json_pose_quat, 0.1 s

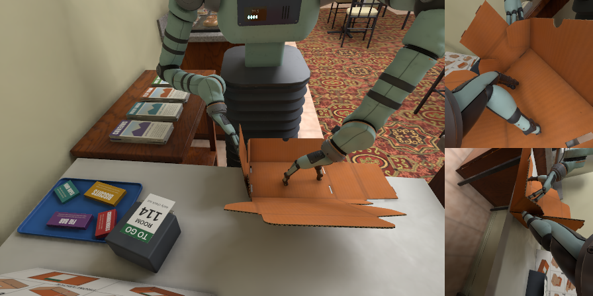R 331 -147 822, 42 -31 -85, 60 80 0, 23, tips 46 87 62, 22 118 84, 3 127 88. L 423 98 793, 1 -3 -100, -15 99 -3, 81, tips 12 11 102, 18 -89 104, 3 -89 105. Base. Camera 894 -72 1324, -75 -9 -66, -8 100 -6
{"right": {"position": [0.331, -0.147, 0.822], "rotation": [0.256, 0.301, 0.915, -0.086], "gripper": 0.023, "thumb": [0.046, 0.087, 0.062], "index": [0.022, 0.118, 0.084], "middle": [0.003, 0.127, 0.088]}, "left": {"position": [0.423, 0.098, 0.793], "rotation": [0.002, -0.076, 0.997, -0.017], "gripper": 0.081, "thumb": [0.012, 0.011, 0.102], "index": [0.018, -0.089, 0.104], "middle": [0.003, -0.089, 0.105]}, "base": [0.000, 0.000, 0.000]}

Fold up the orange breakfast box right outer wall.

{"right": {"position": [0.333, -0.121, 0.825], "rotation": [0.255, 0.302, 0.915, -0.085], "thumb": [0.047, 0.087, 0.062], "index": [0.022, 0.121, 0.081], "middle": [0.004, 0.127, 0.088]}, "left": {"position": [0.422, 0.100, 0.782], "rotation": [0.000, -0.072, 0.997, -0.014], "gripper": 0.072, "thumb": [0.009, 0.005, 0.103], "middle": [0.005, -0.079, 0.107]}}
